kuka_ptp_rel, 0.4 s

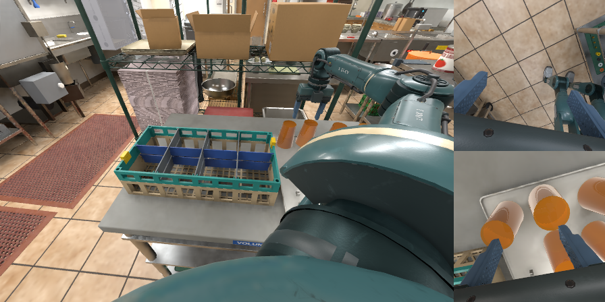R joints 76 93 -75 60 -89 90 18, 300 -717 157, 1 0 -100, -77 -64 -1, 78. L joints 109 83 -91 106 -82 107 -155, 374 433 257, 0 0 -100, 0 -100 0, 110. Torso joints 432. Base. Head -45 42. Camera 89 -59 517, 53 -52 -67, -70 -71 0

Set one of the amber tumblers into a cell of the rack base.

R: PTP_REL {A1 -0.27, A2 -1.80, A3 0.89, A4 -9.14, A5 -0.80, A6 0.22, A7 -7.40}
